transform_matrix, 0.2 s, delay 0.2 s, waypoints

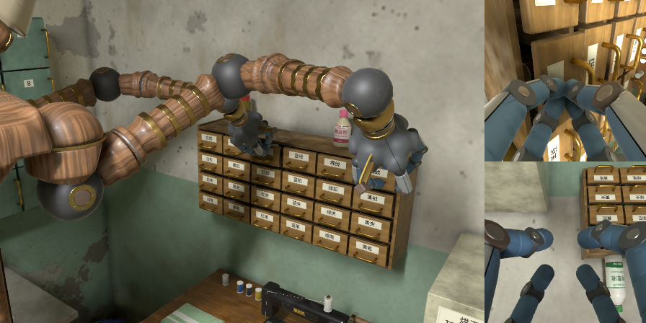R 522 -757 810, 71 1 -71, 50 71 50, 44, tips 0 -32 179, 32 0 179, 0 32 179, -32 0 179. L 828 -219 698, 70 0 -71, -50 -71 -50, 1, tips 0 10 180, 12 0 180, 0 -11 180, -12 -1 181. Camera -389 -1023 1125, 77 56 -31, 59 -81 1
right matrix: -0.502 0.497 0.708 0.522 0.707 0.707 0.005 -0.757 -0.498 0.503 -0.706 0.810; gripper: 0.044; thumb: 0.000 -0.032 0.179; index: 0.032 0.000 0.179; middle: 0.000 0.032 0.179; ring: -0.032 0.000 0.179
left matrix: 0.506 -0.501 0.702 0.828 -0.706 -0.708 0.004 -0.219 0.495 -0.498 -0.712 0.698; gripper: 0.001; thumb: 0.000 0.010 0.180; index: 0.012 0.000 0.180; middle: 0.000 -0.011 0.180; ring: -0.012 -0.001 0.181

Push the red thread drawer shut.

right matrix: -0.495 0.498 0.712 0.521 0.710 0.704 0.001 -0.757 -0.501 0.506 -0.702 0.810; index: 0.031 0.000 0.178; middle: 0.000 0.033 0.179; ring: -0.033 0.000 0.179
left matrix: 0.504 -0.500 0.704 0.844 -0.707 -0.707 0.004 -0.219 0.496 -0.500 -0.710 0.698; gripper: 0.000; thumb: 0.000 0.005 0.177; index: 0.006 -0.002 0.176; middle: 0.001 -0.004 0.176; ring: -0.005 -0.001 0.177
